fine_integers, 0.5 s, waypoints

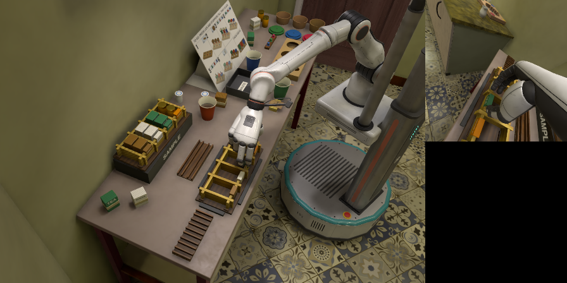R 93 740 106, -1 0 -100, -42 91 1, 45, tips 21 33 177, 34 99 178, 9 100 178, -14 58 87, -31 56 80. Base. Camera -486 1440 1188, 50 -44 -75, -65 -76 1
9350,73989,10573,6653,-30574,-41,4501,2132,3324,17651,3385,9925,17822,932,9984,17810,-1407,5830,8681,-3067,5607,8029,0,0,0

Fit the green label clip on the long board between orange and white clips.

9382,73944,10568,6676,-30672,38,3473,2141,3825,17650,3385,9289,17822,931,9404,17811,-1382,5712,9395,-3003,5578,8330,1,9,0
